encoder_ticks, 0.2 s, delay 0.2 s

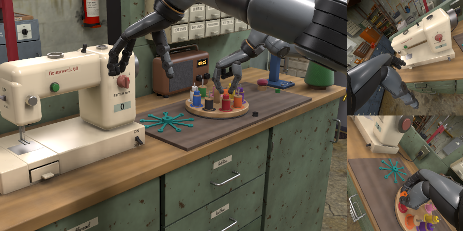R joints 37 62 -40 130 42 -77 53, 548 -145 124, 3 0 -100, 97 22 3, 12, tips 17 33 123, 25 61 125, 6 62 124, -14 43 56. L joints 74 108 -57 105 -88 70 -147, 529 355 295, 0 0 -100, -98 -21 0, 96, tips 17 13 122, 29 -106 123, 6 -107 125, -18 -107 121. Torso joints 641. Camera -10 1158 538, 47 -82 -34, -86 -50 1
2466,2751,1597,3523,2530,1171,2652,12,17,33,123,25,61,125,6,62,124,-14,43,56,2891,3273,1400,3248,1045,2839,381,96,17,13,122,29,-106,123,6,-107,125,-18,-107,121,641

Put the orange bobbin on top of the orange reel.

2336,2889,1736,3533,2614,1253,2601,0,18,44,120,24,55,123,6,56,122,-13,42,57,2891,3273,1400,3247,1044,2839,381,96,17,13,122,29,-106,123,6,-107,125,-18,-107,121,641
